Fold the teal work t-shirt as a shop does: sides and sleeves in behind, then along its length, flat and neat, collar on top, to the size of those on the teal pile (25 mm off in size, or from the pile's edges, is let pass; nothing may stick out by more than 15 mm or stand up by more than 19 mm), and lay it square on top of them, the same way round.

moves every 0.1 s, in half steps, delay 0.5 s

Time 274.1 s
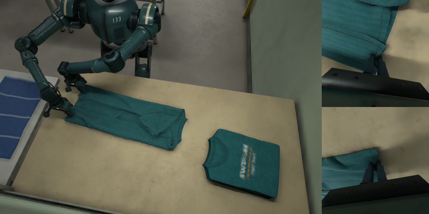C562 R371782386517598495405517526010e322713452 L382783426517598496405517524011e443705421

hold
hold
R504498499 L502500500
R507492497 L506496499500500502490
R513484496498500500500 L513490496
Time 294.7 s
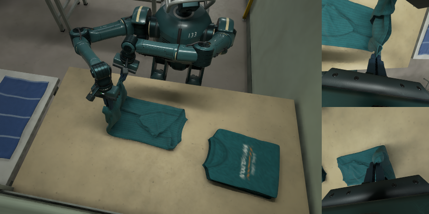C562 R441722366501597476404507527005e403688442 L453720407473596490406476526003e541668400

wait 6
R509500497 L509500497
R517500495500500502500 L517500495
R528500492499500504500 L528502492500500502500
R536502491501500506500 L536502489
R542504488501500506500 L544504489498500502500
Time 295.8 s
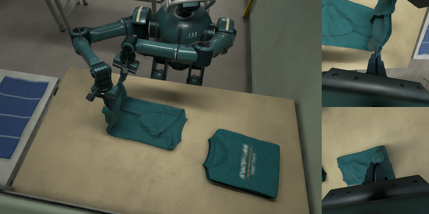C562 R441722366501597476404507527005e403688442 L452720407473596490406476526003e541669400

R547506485501500506500 L548506487
R547506487499500508500 L547506487500500502500
R544508489499500508500 L544508489500500502500
R542512488499500506500 L542514490498500502500
R540520488501500506500 L540520490498500502500
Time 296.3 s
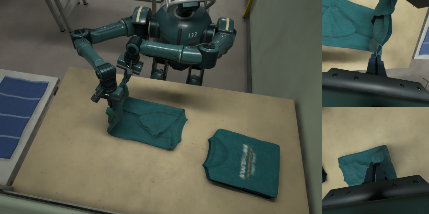C562 R447723365498597476404505527005e406687438 L458720405472595489407475526003e547668397

R538526490501500508500 L538526488500498502500
R536530489499500508500 L536530489500498502500
R536536489499500506500 L536534491498500502500
R536540491499500506500 L536538491498500502500
R534542491499500508500 L534542489500500502500
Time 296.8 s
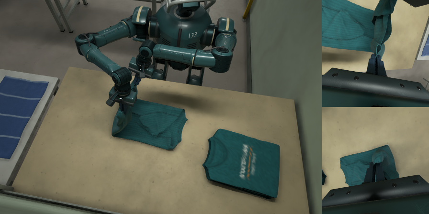C562 R459725361492597476404498527005e413686429 L470722402470595488407474526003e560667392

R534542491499498508500 L534542491500500502500
R534542491499498506500 L534542491498500502500
R534540489499500506500 L534540491497500504500
R534540491501500508500 L536540489
R536538491499500508500 L536538489500498502500
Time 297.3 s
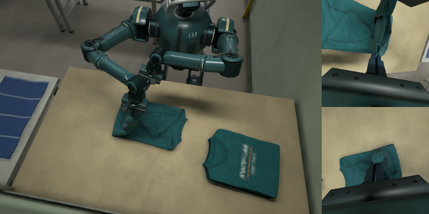C562 R469734358485596476404492527005e421688421 L481731399469594486407473526003e570670388

R536536491499500506500e538504479 L536536491
R534534491499500506500e540508480 L536536491498500502500e533510497
R534532489499500506500 L536536489e537512496
R536534491501500504500 L536534489499500504500e537516498
R534536491501498504500 L536536491e539522498
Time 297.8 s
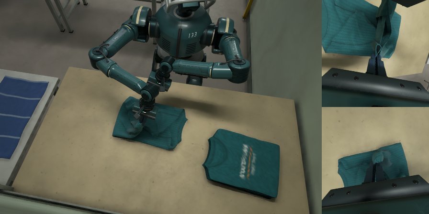C562 R479745356479595476405485526005e430692414 L490743396466593485408471526003e579675385

R534536491499498506500 L536536489500500502500
R534534491499500506500 L536536489500500502500
R534534491499500506500 L536536491
R532534491501500506500 L536536491500498502500
R532534491501500506500 L534536489497498504500
